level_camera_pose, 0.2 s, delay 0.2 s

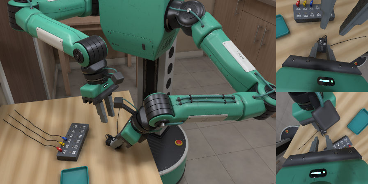R -90 472 588, 17 98 -11, -52 0 -85, 25. L -63 557 567, -57 78 25, 38 -1 92, 29. Camera 578, 0 55 84, 100 -1 0
R477618397517598489448500415025 L484639392443578525538499592029

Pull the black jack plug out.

L484637392442578524538499592000
